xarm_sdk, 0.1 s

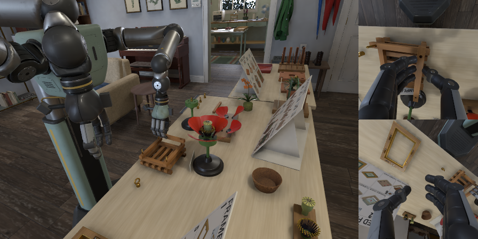R 525 -368 321, 1 0 -100, -59 81 0, 30, tips 0 -25 145, 23 23 147, 0 23 147, -23 23 147. L 461 35 101, -2 -12 -99, 6 99 -12, 10, tips 0 17 145, 23 -11 146, 0 -11 146, -23 -12 146. Base. Camera 899 -657 607, -40 79 -48, 91 41 -7
right.set_servo_cartesian([524.7, -368.3, 321.5, -179.9, 0.4, -143.7])
right.set_gripper_position(199)
right.move_thumb(0.0, -24.8, 144.7)
right.move_index(23.0, 23.4, 146.9)
right.move_middle(0.0, 22.5, 146.6)
right.move_ring(-23.0, 23.0, 146.5)
left.set_servo_cartesian([461.1, 34.9, 100.7, -173.2, -0.9, 176.6])
left.set_gripper_position(66)
left.move_thumb(0.0, 16.6, 144.6)
left.move_index(23.0, -10.7, 146.2)
left.move_middle(0.0, -10.9, 146.4)
left.move_ring(-23.0, -11.6, 146.2)
base.move(0.0, 0.0, 0.0)

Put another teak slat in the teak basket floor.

right.set_servo_cartesian([524.6, -368.2, 321.5, -179.9, 0.4, -143.7])
right.set_gripper_position(201)
right.move_thumb(0.0, -24.6, 144.7)
right.move_index(23.0, 23.0, 146.5)
right.move_middle(0.0, 22.6, 146.7)
right.move_ring(-23.0, 23.1, 146.4)
left.set_servo_cartesian([461.5, 34.7, 99.0, -173.2, -0.8, 176.6])
left.set_gripper_position(0)
left.move_thumb(0.0, 2.9, 138.6)
left.move_index(23.0, -4.4, 143.9)
left.move_middle(0.0, -2.7, 143.3)
left.move_ring(-23.0, -4.7, 143.4)
